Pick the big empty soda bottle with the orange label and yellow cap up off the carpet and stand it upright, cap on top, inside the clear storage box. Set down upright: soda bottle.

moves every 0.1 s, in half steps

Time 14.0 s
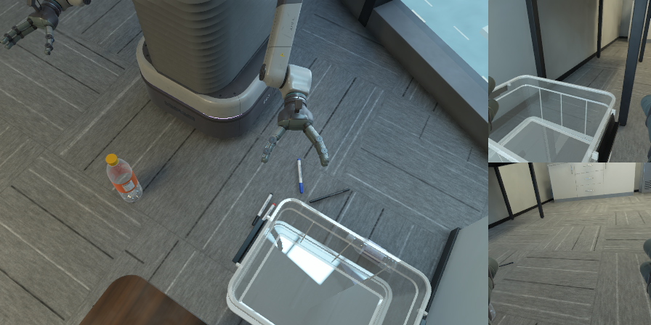C563 R337728462473507404404508527126t500425646i512574647m488574647e379640558 L538709358494507400401510506126t500575645i512426647m488426647e543641487

R500496500 L502498500t500499500i500501500m500501500
L492500501500504500500t500494500i500506500m500506500
L477504502502510500500t500488500i500512500m500512500
R502498500 L454508506504518501500t500488500i500512500m500512500
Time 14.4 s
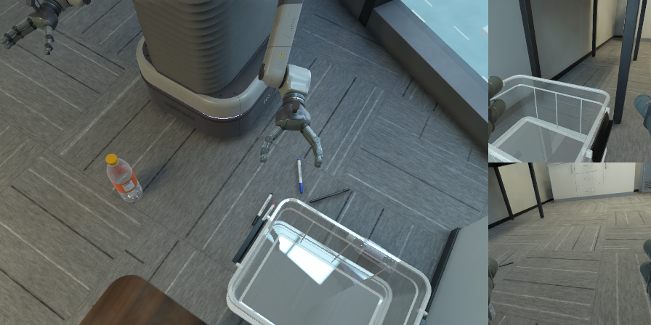C563 R337728462473507404404508527126t500425646i512574647m488574647e379640558 L535710358490508401401509511114t500566646i512435647m488435647e544641487

L438512507504526499500t500490500i500511500m500511500
L421514511509532497500t500493500i500511500m500511500
L411516511511534494500t500495500i500511500m500511500
L405514512516536493500t500495500i500511500m500511500
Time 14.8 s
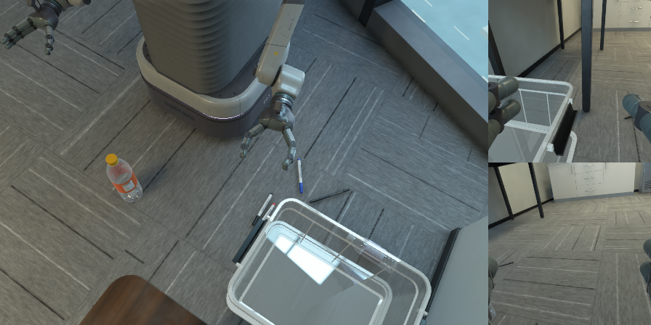C563 R337728462473507404404508527126t500425646i512574647m488574647e379640558 L518713360469515406406511533092t500557646i512448647m488448647e551639484

L405512512516536491500t500494500i500511500m500511500
L407510512518536491500t500493500i500510500m500510500
L407508512518534489500t500492500i500505500m500505500
L407508512519534487500t500491500i500503500m500503500
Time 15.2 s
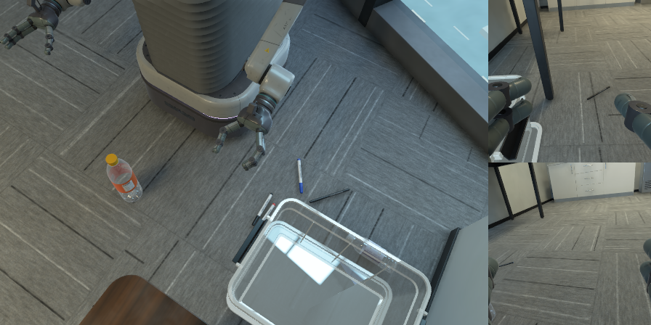C563 R337728462473507404404508527126t500425646i512574647m488574647e379640558 L497716362449529419418512556074t500549646i512458647m488458647e557639479

L409508513519532487500t500495500i500500499m500500499
L409508513521532485500t500496499i500507499m500507499
L409508513521530485500t500501500i500501500m500501500
L409506513521530483500t500497499
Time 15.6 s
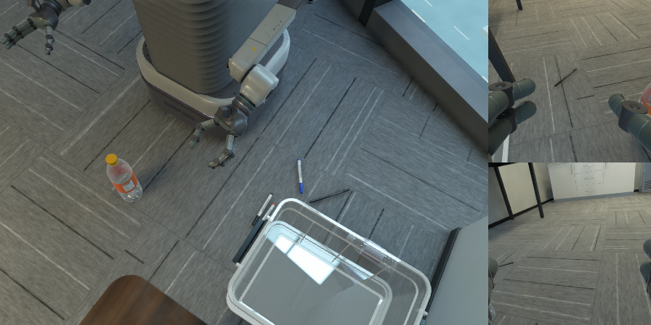C563 R337728462473507404404508527126t500425646i512574647m488574647e379640558 L478719365437545437433510574067t500545646i512461646m488461646e559642472

L409506513521530483500t500497500
L409506513522528481500
L406508514522528481500
L402510515522528479500e467546433
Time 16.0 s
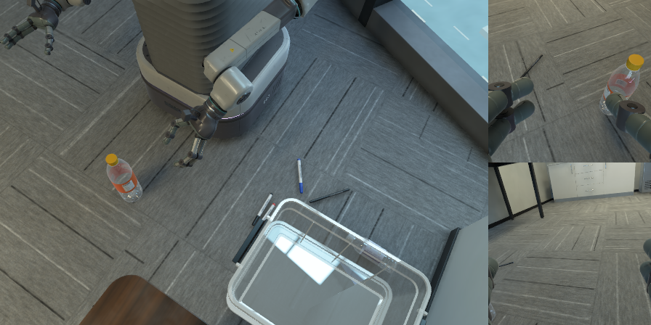C563 R337728462473507404404508527126t500425646i512574647m488574647e379640558 L458721368434562458450506587065t500542645i512460647m488460647e555650463

L406512516522526477500e460546428
L404514518522524477500e441548429
L399516519521522475500e425546430
L397522521519520473500
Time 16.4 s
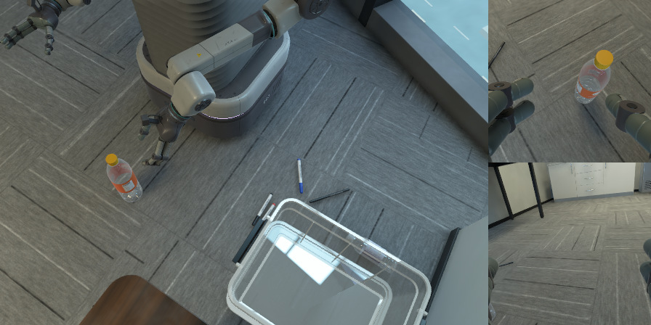C563 R337728462473507404404508527126t500425646i512574647m488574647e379640558 L438726372440577479466499594065t500542646i512460647m488460647e544659449

L399524521517516471500
L411526521513512472500
L426524520506508475500
L446522517501502480500
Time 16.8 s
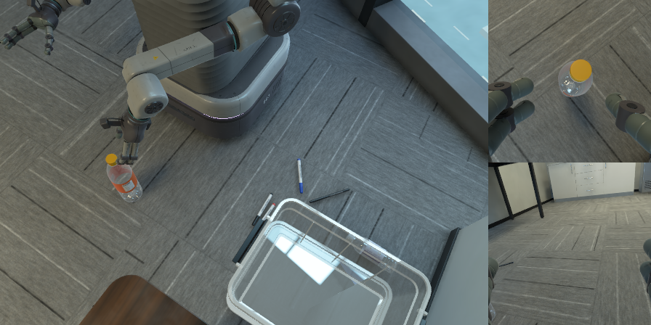C563 R337728462473507404404508527126t500425646i512574647m488574647e379640558 L421732376455589489472498596065t500542646i512460647m488460647e524665440

L463516514498496486500
L478510508
L493502503498498498500
hold
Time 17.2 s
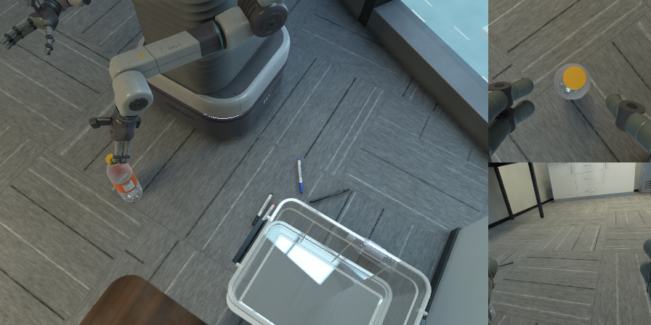C563 R337728462473507404404508527126t500425646i512574647m488574647e379640558 L417734377460591488470500595065t500542646i512460647m488460647e517666440

hold
hold
L500498500
L498502500t500497500i500503500m500503500
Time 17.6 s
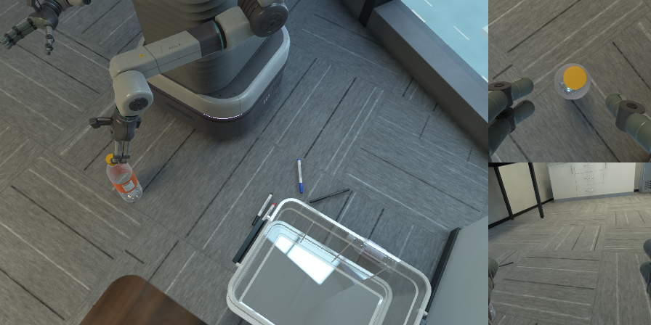C563 R337728462473507404404508527126t500425646i512574647m488574647e379640558 L417734377460591488470500595065t500541646i512460647m488460647e517666440

L489516502t500495500i500505500m500505500
L483532503t500495500
L477546502t500495500i500505500m500505500
L475552502t500499500i500501500m500501500
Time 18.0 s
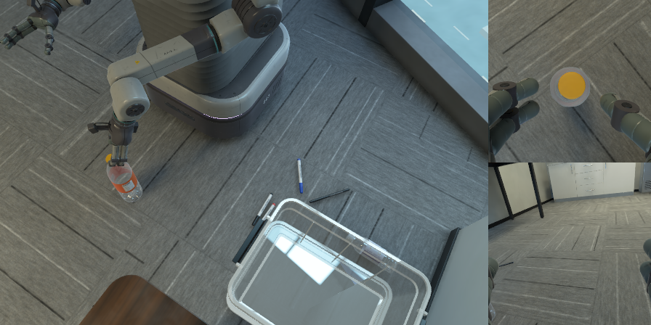C563 R337728462474507404404508527126t500425646i512574647m488574647e379640558 L414740378460591488470500596055t500536646i512464647m488465647e513666439

L478550500t500495499i500504499m500504499e471500481
L486542500t500497500i500503500m500503500
L494532499t500492500i500508500m500508500
L496522501t500489500i500511500m500511500
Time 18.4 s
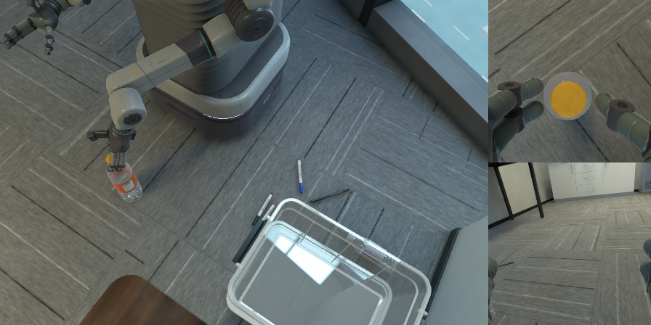C563 R337728462473507404404508527126t500425646i512574647m488574647e379640558 L410751377460591488470500595043t500530645i512470647m488470647e508666436

L498510500t500488500i500512500m500512500
Lt500488500i500512500m500512500
Lt500498500i500502500m500502500
Lt500495498i500503499m500504499
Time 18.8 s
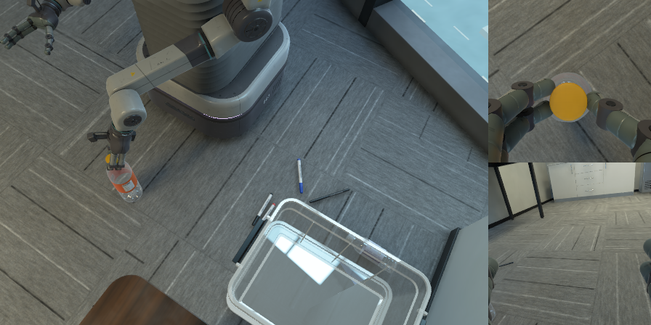C563 R337728462473507404404508527126t500425646i512574647m488574647e379640558 L410751377460591487470500595027t500523646i512479647m488478647e507666435

Lt500491496i500505497m500506497
Lt500490496m500507497
L502496500t500489496i500508497m500509497
L502494500i500508498
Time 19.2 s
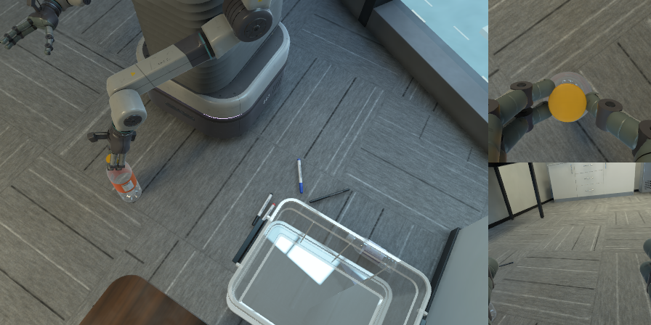C563 R337728462473507404404508527126t500425646i512574647m488574647e379640558 L410751377460591487470500595025t500521645i512479646m488478646e507666435

Lt500490497m500510498
hold
hold
hold
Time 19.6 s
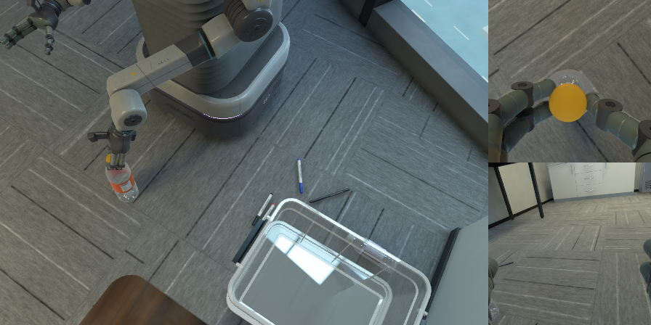C563 R337728462473507404404508527126t500425646i512574647m488574647e379640558 L410751377460591487470500595025t500521645i512480646m488479647e507666436

hold
hold
L502492502
L502480502
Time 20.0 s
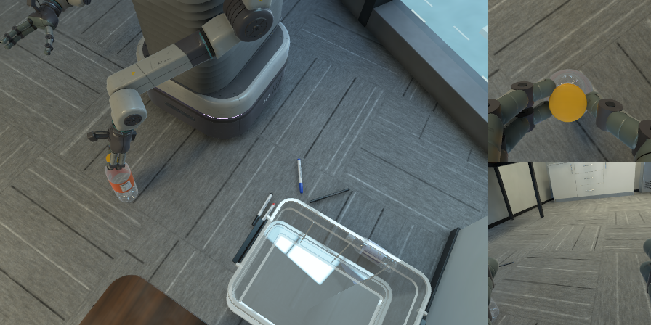C563 R337728462473507404404508527126t500425646i512574647m488574647e379640558 L410751378460591488470500595025t500521645i512480646m488479647e508666436

L500462500
L500444498
L502438500
L502444500
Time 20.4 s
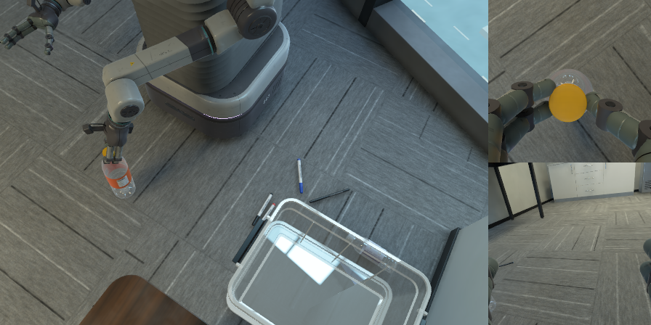C563 R337728462473507404404508527126t500425646i512574647m488574647e379640558 L410740378460591487470500596025t500521645i512480646m488479647e510666438

L500456500
L500476500
hold
hold
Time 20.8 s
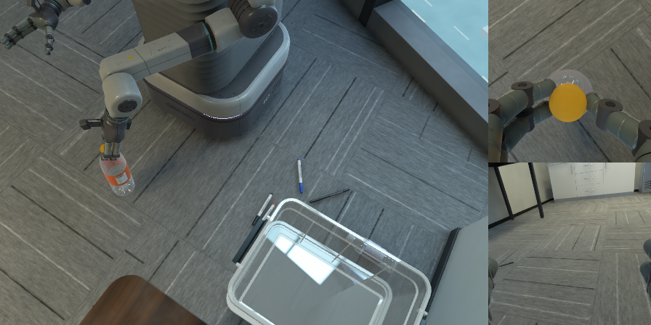C563 R337728462474507404404508527126t500425646i512574647m488574647e379640558 L410736378460591487470500595025t500521645i512480646m488479647e510666439

hold
hold
L514486492e514502490
L529476483
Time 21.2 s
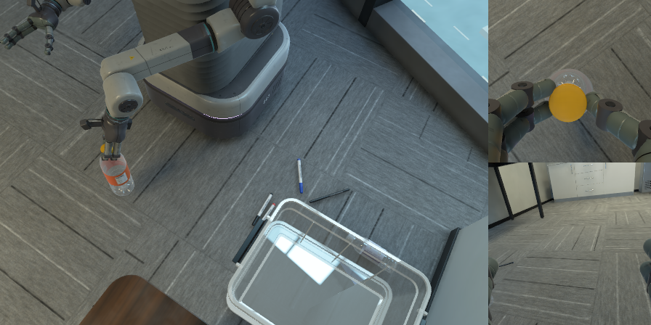C563 R337728462474507404404508527126t500425646i512574647m488574647e379640558 L410736377460591487470500595025t500521645i512480646m488479647e511666438

L549464474
L560454468500498500500
L574446458500492500500
L579442455500488500500
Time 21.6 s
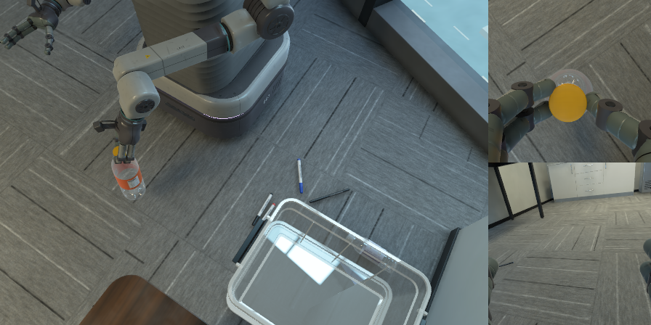C563 R337728462473507404404508527126t500425646i512574647m488574647e379640558 L424726369460591486467500594025t500521645i512480646m488479647e520666438

L585438452502484500500
L585436452502480500500e545494500
L586436450500478500500
L586436450500478498500
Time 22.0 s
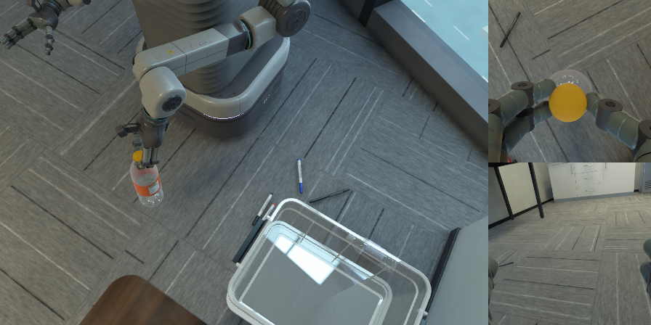C563 R337728462474507404404508527126t500425646i512574647m488574647e379640558 L442713360462591481454500589025t500521645i512480646m488479647e530665439

L585438452500478498500
L585436452500476500500
L585438452500476500500
L585438452502476498500
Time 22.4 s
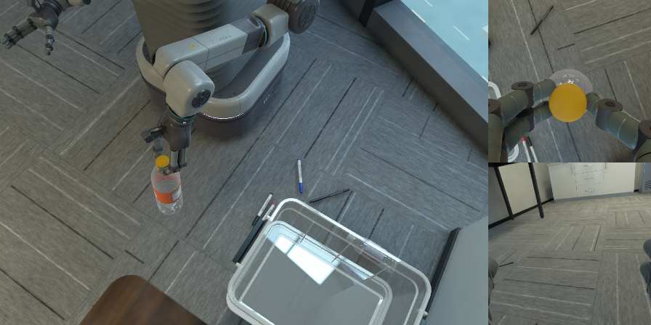C563 R337728462474507404404508527126t500425646i512574647m488574647e379640558 L457702351465591476442499581025t500521645i512480646m488479647e535663440

L585438452502474498500e515496486
L588440450500472498500e515496484
L585444452500472498500
L588444450500472498500
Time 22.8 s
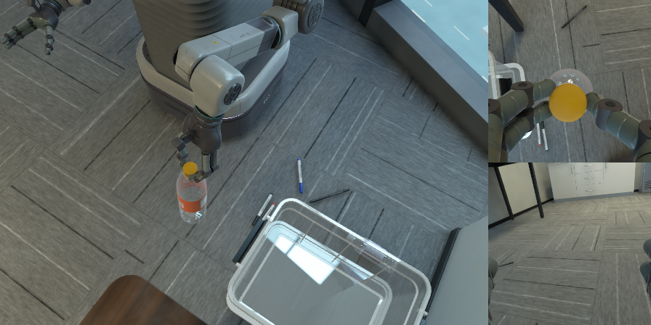C563 R337728462474507404404508527126t500425646i512574647m488574647e379640558 L477689340472591470426499567025t500521645i512480646m488479647e538663438

L588444450500472500500
L590448449500472500500
L592454449500472498500i500506499m500510497
L594458449500474498500e508498463
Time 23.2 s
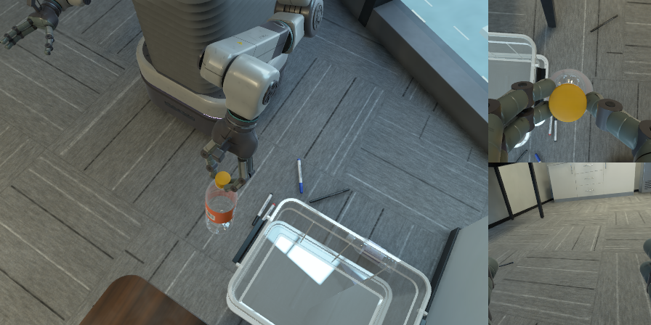C563 R337728462473507404404508527126t500425646i512574647m488574647e379640558 L496679329479592466414499551025t500521645i512480646m488479647e538663434

L596464448500474498500e511496459
L597472446500472498500e509494459
L597482446500472500500e509494461
L598492448500474500500e510492465
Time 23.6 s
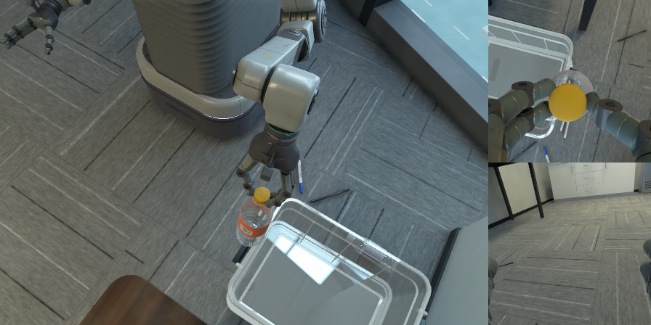C563 R337728462474507404404508527126t500425646i512574647m488574647e379640558 L516675318486592463406499534025t500521645i512479647m488479647e540662426

L601506446500474498500e510492467
L598522448500474498500e509492471
L591542453500476498500e508494477
L585558456500476500500e507496483
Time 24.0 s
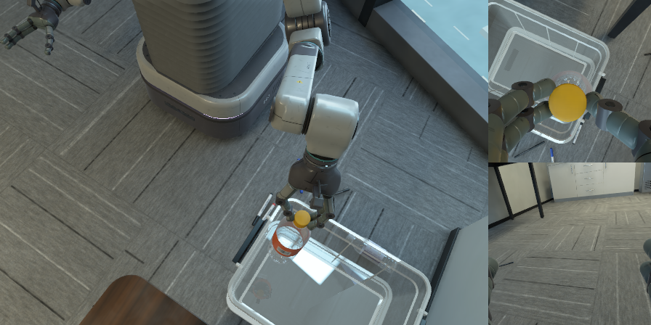C563 R337728462474507404404508527126t500425646i512574647m488574647e379640558 L534680309492592462402499519025t500521645i512479647m488479647e543660421

L574572462500478500500
L562584468498478498500
L551594474498480498500
L542602479498482498500
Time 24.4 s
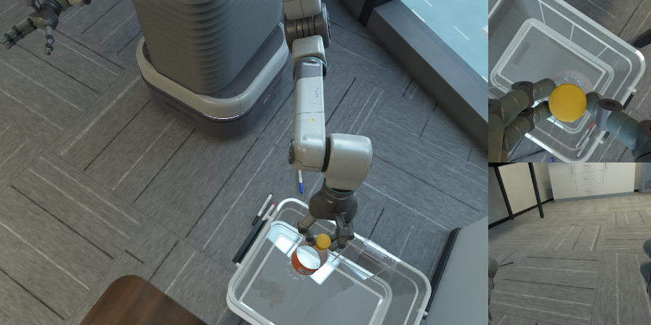C563 R337728462473507404404508527126t500425646i512574647m488574647e379640558 L549700302499592462400500502025t500521645i512480647m488479647e542660418

L533604483500486498500
L526608488500490498500
L518610491498494500500e492500486
L513610494
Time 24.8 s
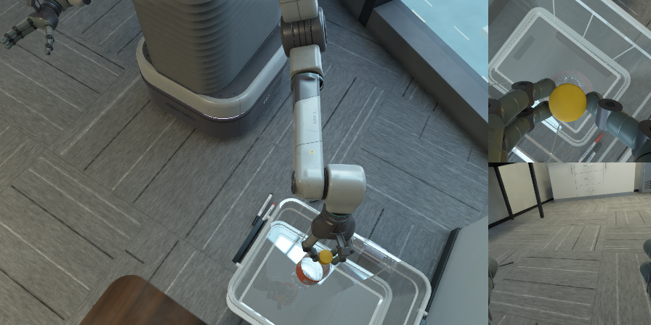C563 R337728462473507404404508527126t500425646i512574647m488574647e379640558 L554720299502593462400500495025t500521645i512480647m488479647e540660416

L511602496
L507596497
L502580500
L500564500
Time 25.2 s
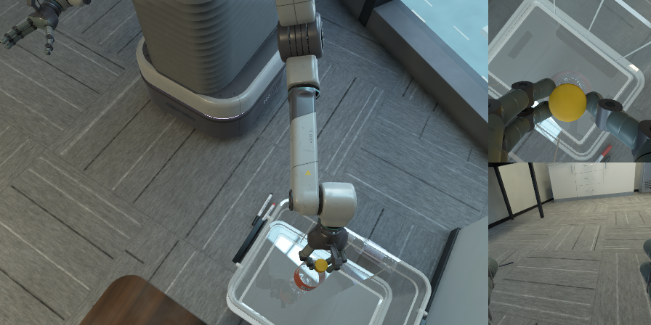C563 R337728462473507404404508527126t500425646i512574647m488574647e379640558 L556742298502592462400500495025t500521645i512480647m488479647e537660411

L500544502
L500528502
L500514502
hold
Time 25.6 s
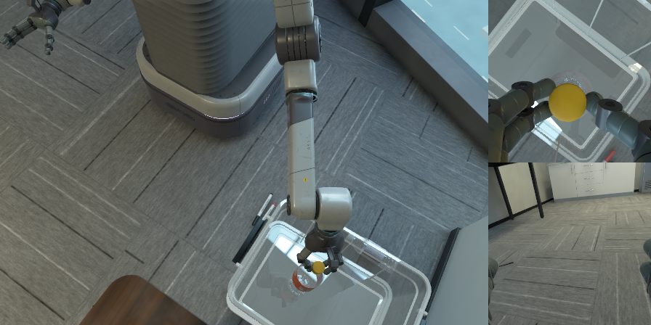C563 R337728462473507404404508527126t500425646i512574647m488574647e379640558 L556747298502592462400500495025t500521645i512480647m488479647e536659409

hold
hold
hold
hold
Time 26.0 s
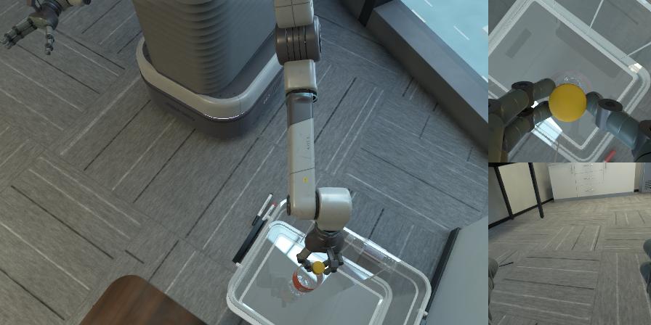C563 R337728462473507404404508527126t500425646i512574647m488574647e379640558 L556747298502592462400500495025t500521645i512480647m488479647e536659408

L500500502
L500504500
L500506500
L500504500
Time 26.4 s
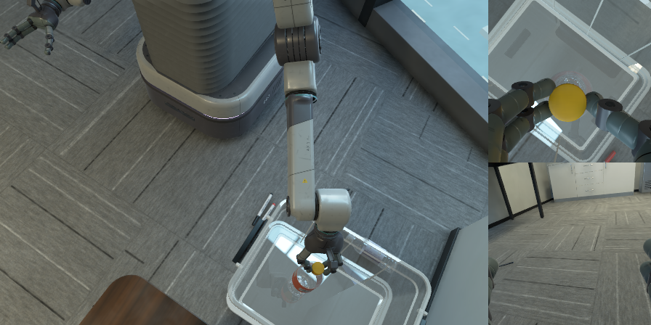C563 R337728462473507404404508527126t500425646i512574647m488574647e379640558 L556748298502592462400500495025t500521645i512479647m488479647e536659408

L502504502
L502504502
L500504502
L500496502
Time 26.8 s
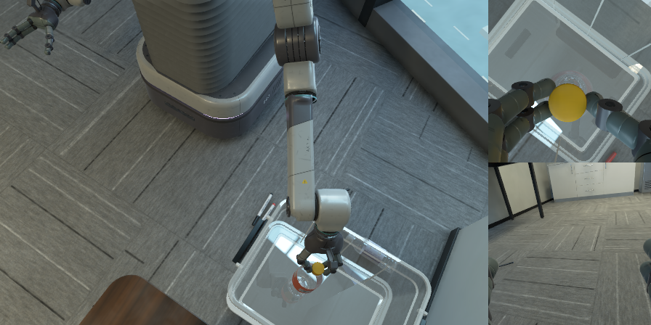C563 R337728462473507404404508527126t500425646i512574647m488574647e379640558 L556749298502592461400500495025t500521645i512480647m488479647e536659407

hold
hold
hold
hold
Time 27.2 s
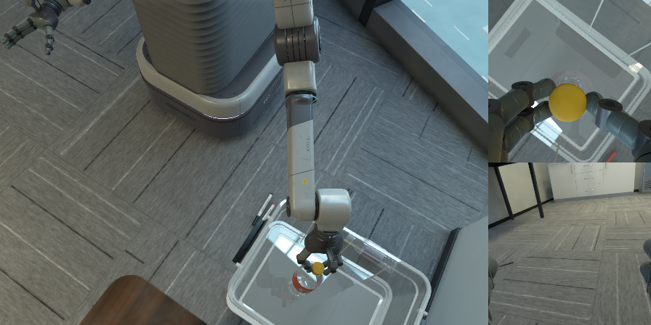C563 R337728462473507404404508527126t500425646i512574647m488574647e379640558 L556749298502592462400500495025t500521645i512480647m488479647e536659408

hold
Lt500495499i500504499m500505498
Lt500500501i500501500m500501500
Lt500501500i500499500m500499500
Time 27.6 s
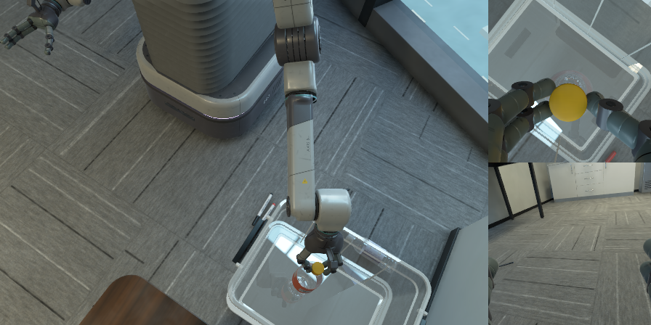C563 R337728462473507404404508527126t500425646i512574647m488574647e379640558 L556749298502592462400500495026t500522646i512479647m488478647e536659408

Lt500501499i500498500m500498500
L500498502t500502499i500497500m500497500
Lt500502500i500497500m500497500
Lt500509500i500491500m500492500
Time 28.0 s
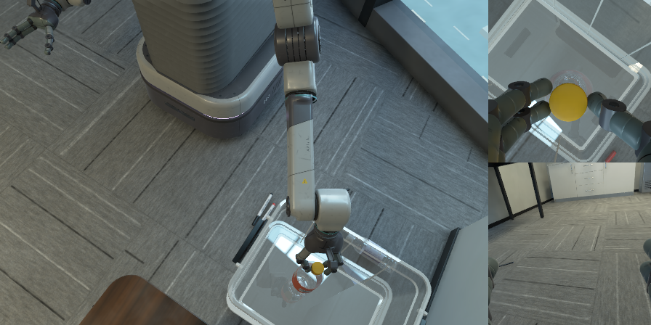C563 R337728462473507404404508527126t500425646i512574647m488574647e379640558 L556749298502592462400500495031t500524645i512477647m488476647e536659408

Lt500513501i500487500m500488500
Lt500511500
hold
hold
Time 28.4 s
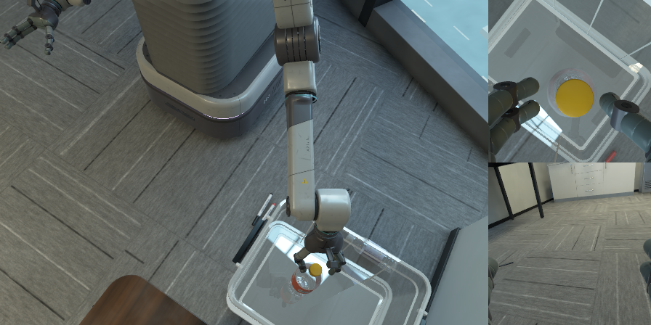C563 R337728462473507404404508527126t500425646i512574647m488574647e379640558 L556749298502592462400500495055t500536645i512464647m488464647e536659408

Li500499500m500499500
L500488500t500505500i500495500m500495500
L500474502t500508500i500492500m500492500
L501454506i500493500m500493500
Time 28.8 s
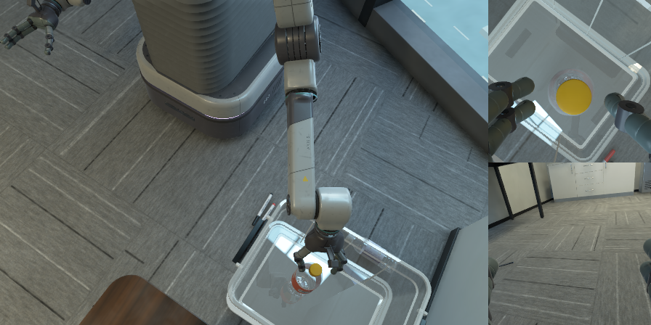C563 R337728462473507404404508527126t500425646i512574647m488574647e379640558 L556746299502592462400500495066t500542645i512459647m488459647e536660409

L500436510
L502424514
L499416520
L500416524
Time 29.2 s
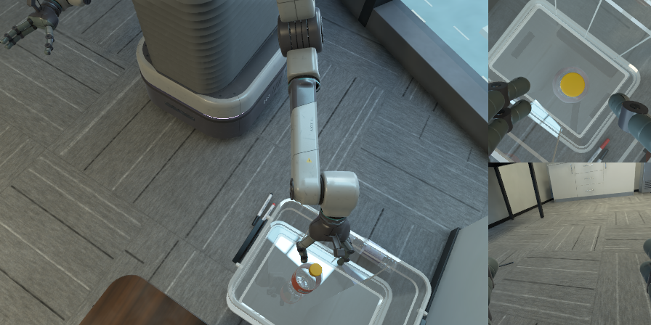C563 R337728462473507404404508527126t500425646i512574647m488574647e379640558 L556733301502592461400500495071t500544645i512457647m488457647e538661417

L499416526
L499422526
L498430526e514500525
L499444520
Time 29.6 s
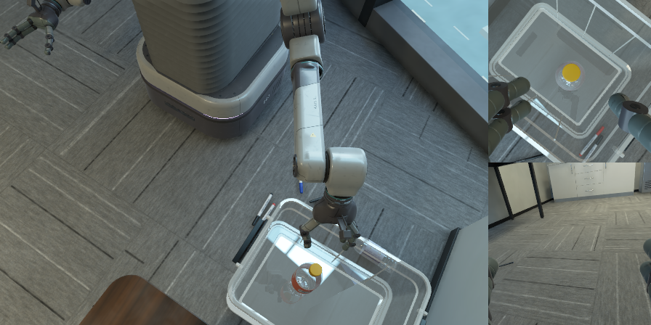C563 R337728462473507404404508527126t500425646i512574647m488574647e379640558 L555716307502592461400500495071t500545645i512457647m488457647e540662424

L501456516
L500472510
L501486506
hold
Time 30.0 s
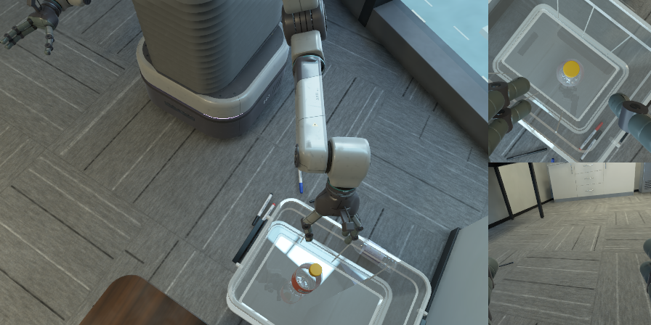C563 R337728462473507404404508527126t500425646i512574647m488574647e379640558 L555711309502592461400500495071t500545645i512457647m488457647e541662426

hold
hold
hold
hold
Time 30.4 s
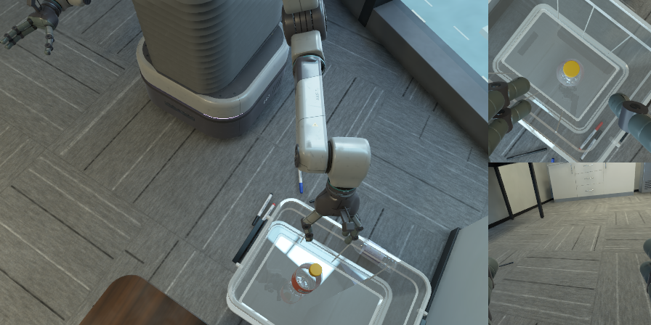C563 R337728462473507404404508527126t500425646i512574647m488574647e379640558 L555711309502592462400500495071t500545645i512457647m488457647e541662426

hold
hold
hold
hold
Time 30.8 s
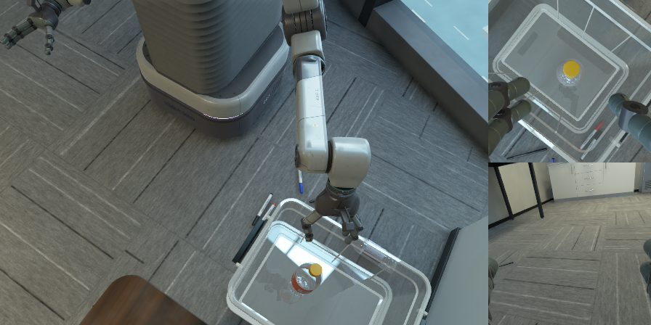C563 R337728462473507404404508527126t500425646i512574647m488574647e379640558 L555711309502592462400500495071t500545645i512457647m488457647e541662426

hold
hold
hold
hold
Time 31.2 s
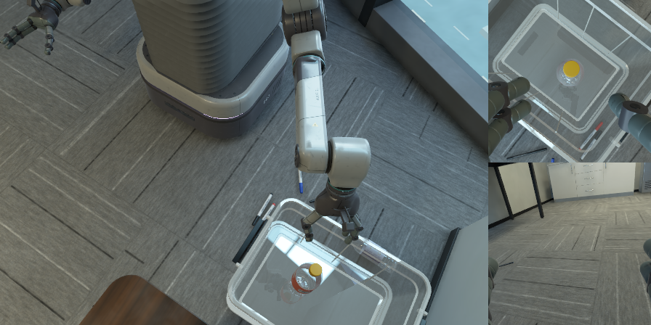C563 R337728462473507404404508527126t500425646i512574647m488574647e379640558 L555711309502592462400500495071t500545645i512457647m488457647e541662426

hold
hold
hold
hold
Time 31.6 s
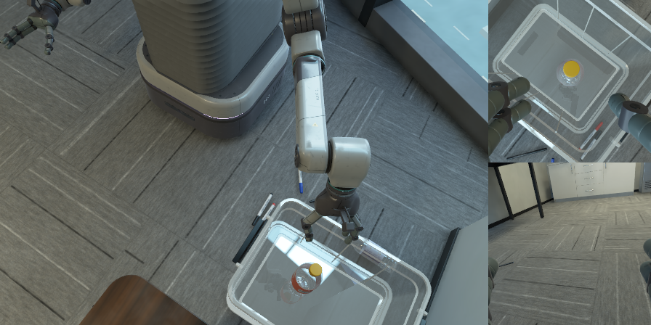C563 R337728462473507404404508527126t500425646i512574647m488574647e379640558 L555711309502592462400500495071t500545645i512457647m488457647e541662426

done
